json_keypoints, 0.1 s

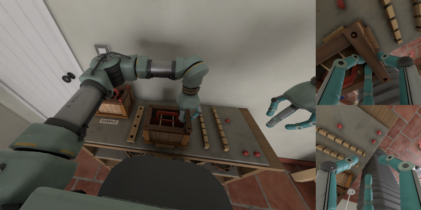R 376 -377 264, 0 0 -100, -100 -2 0, 51, tips 0 -34 147, 29 17 147, -29 17 147. L 430 -82 163, -7 -7 -100, 0 -100 7, 23, tips 0 29 147, 11 -8 145, -14 -8 145. Base. Camera 106 8 568, 69 9 -72, 13 -99 0
{"right": {"points": [376.0, -377.5, 384.0, 411.9, -376.5, 264.1, 340.6, -377.8, 263.9], "thumb": [0.0, -34.1, 146.8], "index": [29.2, 17.1, 146.7], "middle": [-28.8, 16.6, 146.5]}, "left": {"points": [438.4, -73.5, 282.2, 430.1, -103.2, 164.2, 430.1, -60.2, 161.2], "thumb": [0.0, 28.8, 146.7], "index": [11.4, -8.3, 144.9], "middle": [-13.5, -8.1, 144.6]}, "base": [0.0, 0.0, 0.000]}

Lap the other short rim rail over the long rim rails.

{"right": {"points": [376.1, -376.9, 384.1, 412.3, -376.1, 264.2, 340.5, -377.5, 264.0], "thumb": [0.0, -33.9, 146.8], "index": [29.3, 17.0, 146.7], "middle": [-28.4, 16.5, 146.0]}, "left": {"points": [438.6, -73.9, 278.8, 429.1, -96.0, 160.4, 429.1, -68.2, 158.5], "thumb": [0.0, 16.7, 142.6], "index": [10.3, 0.3, 142.9], "middle": [-14.1, -2.4, 143.5]}, "base": [0.1, 0.0, 0.000]}
